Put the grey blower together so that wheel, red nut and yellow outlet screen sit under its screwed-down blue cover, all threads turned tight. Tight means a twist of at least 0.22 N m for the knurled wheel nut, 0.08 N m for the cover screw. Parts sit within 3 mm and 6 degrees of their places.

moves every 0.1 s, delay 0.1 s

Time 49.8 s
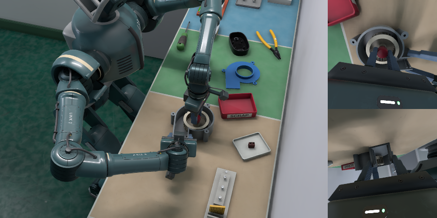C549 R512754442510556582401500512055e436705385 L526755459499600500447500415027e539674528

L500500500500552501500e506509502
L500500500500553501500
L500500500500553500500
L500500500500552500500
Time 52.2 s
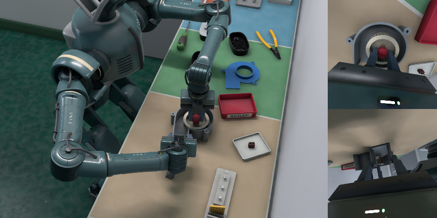C549 R512754442510556582401500512055e436705385 L526755459499600500600501491027e548695530

hold
L500500500500498500510
L500500501500494500508
L500500500500475500500e499494500
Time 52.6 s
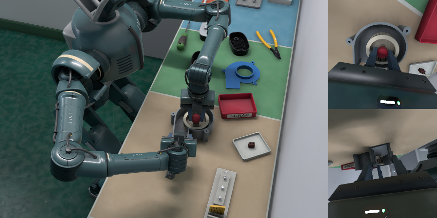C549 R512754442510556582401500512055e436705385 L526755459499600500600501493035e548695531

L500500500500455500500
L500500500500446500500
L500500500500445500500
L500500500500445500500
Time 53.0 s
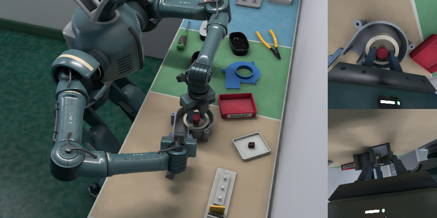C549 R512754442510556582401500512055e436705385 L526755459499600500579501562035e547693531

L500500500500444500500e497490499
L500500500500445500500
L500499500500445500500
L500500500500444500500
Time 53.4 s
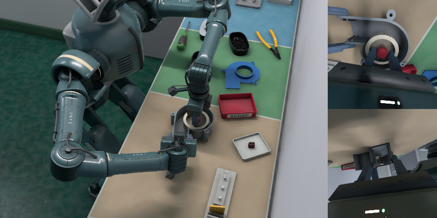C549 R512754442510556582401500512055e436705385 L526755459499600500517500598035e547690530

L500500500500444500500
L500500500500445500500
L500500500500445500500
L500500500500445499500e495488498
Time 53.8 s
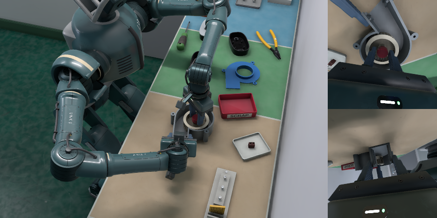C549 R512754442510556582401500512055e436705385 L527755459499600500431499572035e545686530

L499500500500444499500
L499499500500445500500
L500500500500444500500
L501500500500444500500e493487498
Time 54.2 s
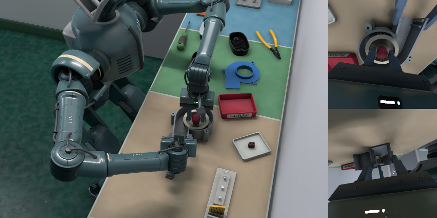C549 R512754442510556582401500512055e436705385 L526755459499600500400499508035e544682530

L500500500500444500500
L500500500500445500500
L500500500500445500500
L500499500500445500500
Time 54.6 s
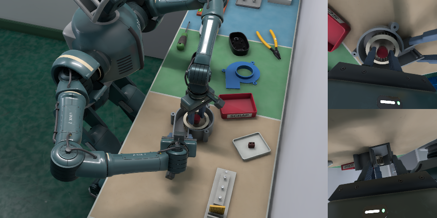C549 R512754442510557582401500512055e436705385 L526755459499600500435500424035e540676529

L500500500500445500500
L500500500500444499500
L500500500500444499500e487484495
L500500500500445500500
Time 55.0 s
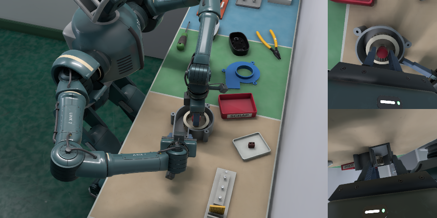C549 R512754442510557582401500512055e436705385 L526755459500600500513500401035e536670527

L500500500500445500500
L500500500500444500500
L500499500500448500496
L500500501500470500500
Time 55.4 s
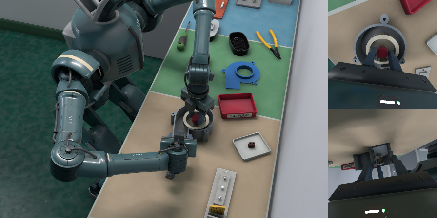C549 R512754442510556582401500512055e436705385 L526755459499600500581501441035e530664525

L500500500500495500500
L500500500500521500496
L500500500500542500500
L500500501500551501496
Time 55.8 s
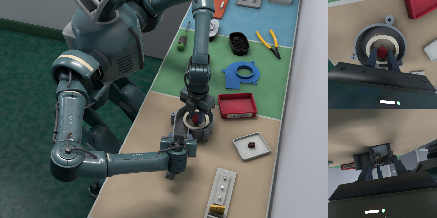C549 R512754442510556582401500512055e436705385 L526755459500600500565500424028e532666526

L500500500500552501500
L500500500500552500496
L500500500500552500500
L500500500500552500500e508511502
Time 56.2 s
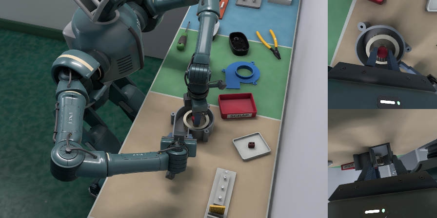C549 R512754442510557582401500512055e436705385 L526755459499600500502500400027e536670527

L500500500500552500500
L500500500500552500505
L500500500500552500500
L500500500500553500500
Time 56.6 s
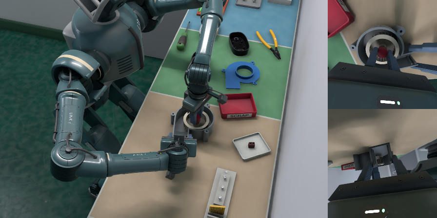C549 R512754442510556582401500512055e436705385 L526755459499600500424500435027e541677529

L500500500500553500500
L500500500500552500500
L500500500500552500500e504508501
L500500500500553500500
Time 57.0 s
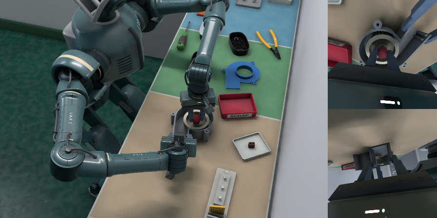C549 R513754442511556582401500513055e435705384 L527755459500600500400500505029e544682530

L499500500500555501505
L499500500501555501500
L498500500500554500500
L498501500500555500500
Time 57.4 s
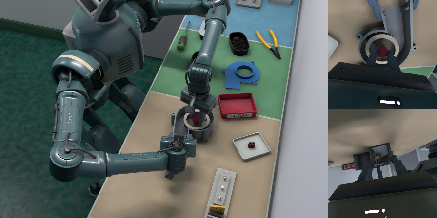C549 R513754442511557582401500513055e435705384 L527755459500600500433500575028e546686530

L499501501500554501500e502507499
L499501501501555501500
L498501501501554500500
L499501501500554500500
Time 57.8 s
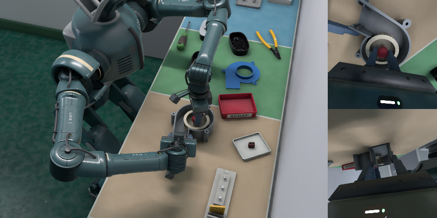C549 R513754442511556582401500513055e435705384 L527755459500600500505500600029e546689530

L499501501501555501500
L500501501501554501500
L500501500500554500500
L500501500500554500500e501503501
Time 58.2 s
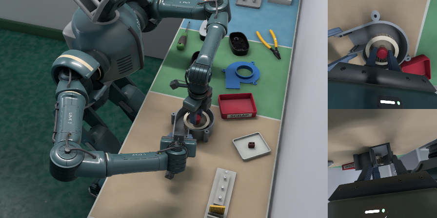C549 R513754442511556582401500513055e435705384 L526755459499600500575501567028e548693531

L500501500500553500500
L500501500500548500500
L499500500500538500500
L499500499500527500500
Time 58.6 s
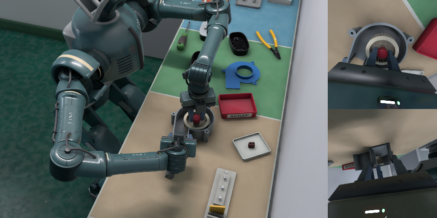C549 R513754442511556582401500513055e435705384 L527755459499600500599501512028e548694531

L499500499500519500500
hold
L499500500500504501500
hold
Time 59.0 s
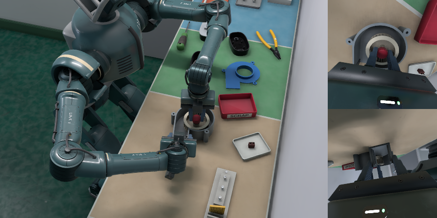C549 R513754442511556582401500513055e435705384 L527755459500600501600500491028e548695530

hold
L499500500500502500510
L499500500500502500508
hold
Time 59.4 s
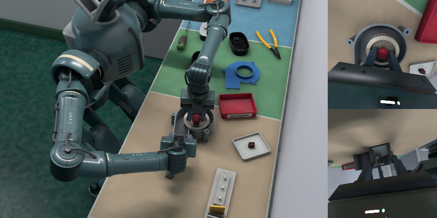C549 R513754441510556582401500512055e436705384 L526755459500600501599500489036e548695530

L500500500
hold
hold
R499500501500499500521
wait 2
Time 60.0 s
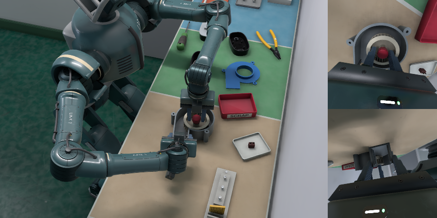C549 R512754442510556582401500512060e436705385 L526755459500600501599501489036e548695530

R501500500500500500500
hold
hold
R500498498 L500498500
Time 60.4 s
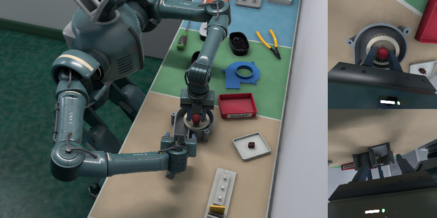C549 R513754442510556582401500512076e436705385 L526755459500600501599501489036e548695530

R500495497 L500494500
R501489489498502503494 L502486502500499500540
R504481477495506508500e499485501 L504478505500497500540
R509478464491511514494 L510477513500493500540
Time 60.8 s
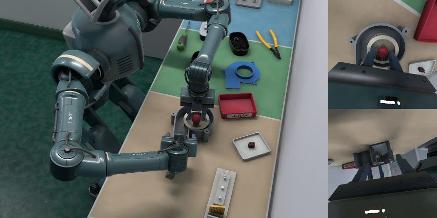C549 R513751438510558581401497514070e435702385 L527751460500600501600500490046e548693532

R513480454487516520500 L517484522500489500540
R517487450483521524494 L524492529500485500533
R519496451481525524500 L527498534500483500500e511496537
R520501452481528523494 L528500536500482500500e510497540
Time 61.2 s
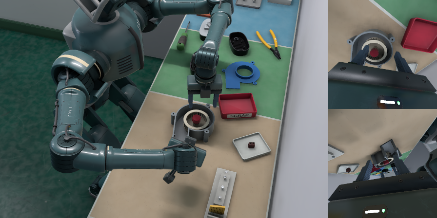C549 R518744421508573567410476537059e439695386 L534745468500600500600500505076e551690541

R520502453480530521500 L528500535500482500500e508499539
R520502453480531518494 L528500535500482500500e505499537
R520503453479532516500e527488512 L529500536500482500500
R519503453479532513494e528495511 L528500535500482500500
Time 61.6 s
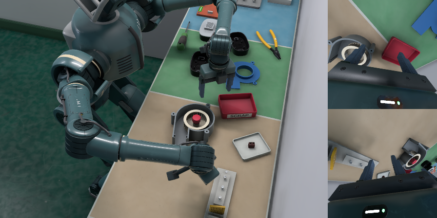C549 R527744398505593537451470582047e453685392 L547745486500600500593500536092e555690562

R520502453479533510500e528499511 L528500535501482500500
R518504458481530507494e526501511 L528500535501483500500
R515508466484525505500e523506509 L529499535500483500500
R510510477488517503494e516508506 L528500536500482500500
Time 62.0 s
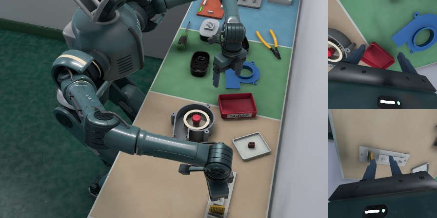C549 R535745381502599511493489599035e462685395 L558745499499600500583500556092e554690574

R505509489494508501500e507507502 L527500535500482500500
R502505495497503500496e502504500 L528501535500482500500
L528504534500482499500
L526508532501484499500
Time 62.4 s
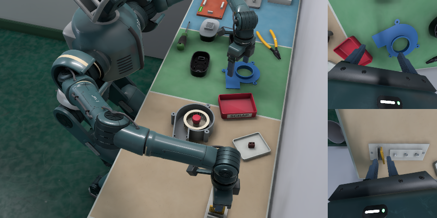C549 R537748375500600500510500599025e466688397 L570745515499600500564501577092e552692587

R500501501 L521512526501487500500
L515512518500491500500
L508508509500495500500
L502504503
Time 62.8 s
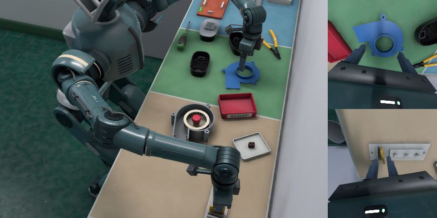C549 R537749375500600500510500600025e466688397 L580750527500600500547500588092e550696595

hold
hold
hold
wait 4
R500504501501501499500
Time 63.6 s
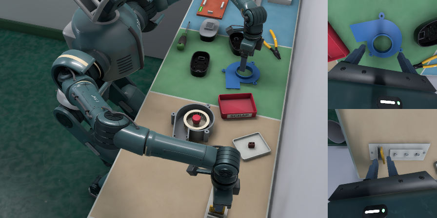C549 R537749375500600500510500600025e466688397 L580751527500600500546500589092e550696595

R500508501502503499500
R499513501
R500516500
R500513500
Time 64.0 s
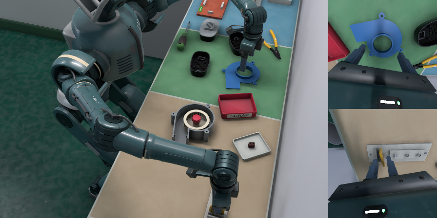C549 R537753375501600502513498599025e466689396 L580751527500600500546500589092e550696595

R500508500
hold
hold
R500500500500500500496
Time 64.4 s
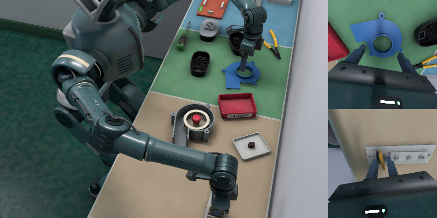C549 R537756375501600501513498599025e466691395 L580751527500600500546500589092e550696595

hold
R500500500500500500496
hold
R500499500500500500496
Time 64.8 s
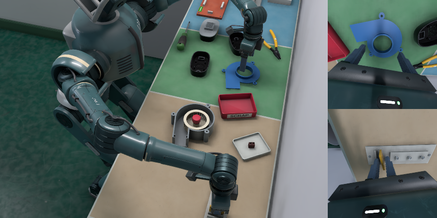C549 R537756375501600501513498599018e466691395 L580751527500600500546500589092e550696595

hold
R500500500500500500496
hold
R500500500500500500497
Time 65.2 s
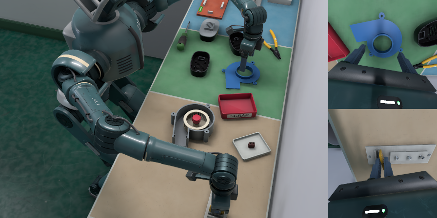C549 R537756375501600501513498599010e466691395 L580751527500600500546500589092e550696595

hold
R500500500500500500497
hold
hold
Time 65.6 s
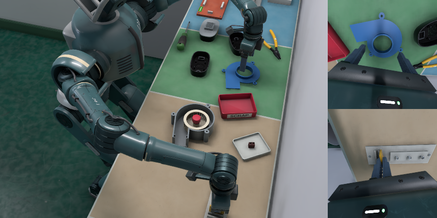C549 R537756375501600501513498599004e466691395 L580751527500600500546500589092e550696595

R500500500500500500506
hold
hold
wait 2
R500496500
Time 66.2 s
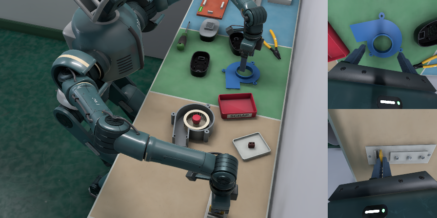C549 R537756375501600501513498599004e466691395 L580751527500600500546500589092e550696595

R500489501
R498476505
R496467511
R491465524
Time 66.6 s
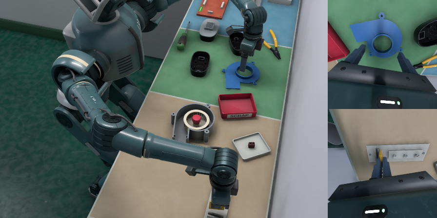C549 R536746378501600501512499599004e464687396 L580751527500600500546500589092e550696595

R485471538e478476498
R481482547
R481493550
R481500551
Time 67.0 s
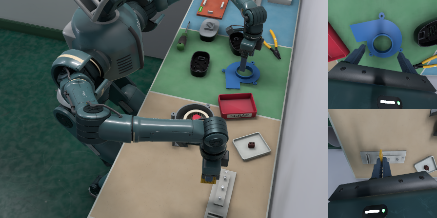C549 R530738394501600501512499599004e456679395 L580751527500600500546500589092e550696595

R480501552
R480501553
R480500552e494489504
R480500552e498488506
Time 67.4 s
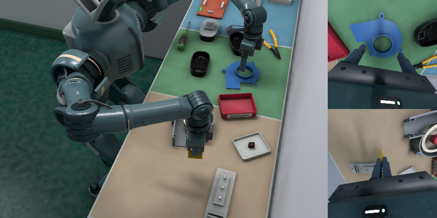C549 R522738416501600501512499599004e450676394 L580751527500600500546500589092e550696595

R481501551e502489506
R483505544e505492506
R487508535e507494506
R492508523
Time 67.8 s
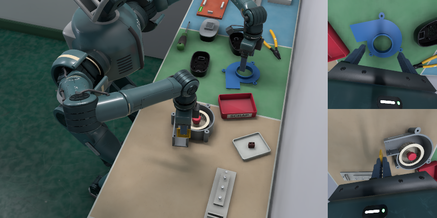C549 R513739436500600500512499599004e451671397 L580751527500600500546500589092e550696595

R497506510
R499504503
hold
hold
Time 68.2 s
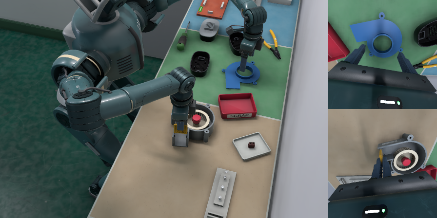C549 R512741441500600501512499599004e452670398 L580751527500600500546500589092e550696595

hold
R501503499
R501506499
R501507499
R500506500
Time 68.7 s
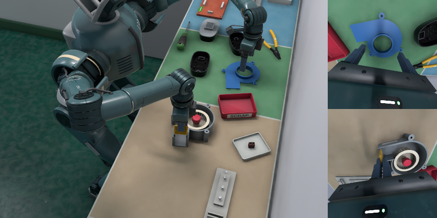C549 R512743441500600501512499599004e453671398 L580751527500600500546500589092e550696595

R500505500
R500505500
R500506500
R500505500
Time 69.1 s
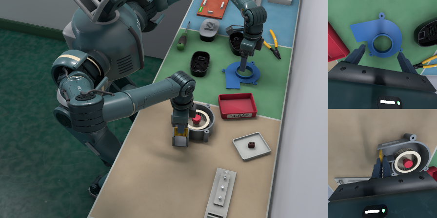C549 R512746440500600501512499599004e454672397 L580751527500600500546500589092e550696595

R500503500
hold
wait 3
R500501500
R500506500
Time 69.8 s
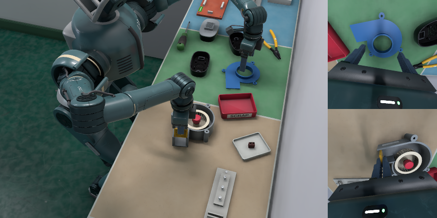C549 R512746440500600501512499599004e454673397 L580751527500600500546500589092e550696595

R500512500
R500514500
R500515500
R500515500
